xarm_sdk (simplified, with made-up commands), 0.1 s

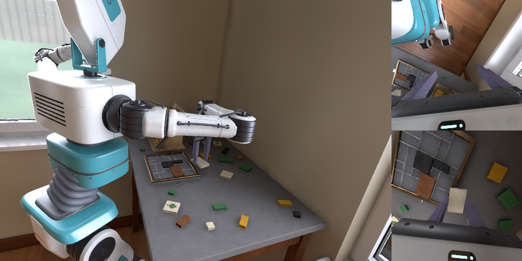R 442 -246 65, 0 0 -100, 94 -34 0, 51. L 260 239 272, 0 0 -100, 0 100 0, 128. Base. Camera -354 -678 548, 81 48 -35, 54 -84 9
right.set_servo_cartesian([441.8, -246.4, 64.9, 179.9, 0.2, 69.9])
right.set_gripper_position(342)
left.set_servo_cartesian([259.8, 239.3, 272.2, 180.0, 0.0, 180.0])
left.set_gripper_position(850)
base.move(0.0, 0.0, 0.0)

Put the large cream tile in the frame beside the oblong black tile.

right.set_servo_cartesian([454.9, -185.2, 65.9, 179.9, 0.2, 62.9])
right.set_gripper_position(282)
left.set_servo_cartesian([259.9, 239.4, 272.2, 180.0, -0.1, 180.0])
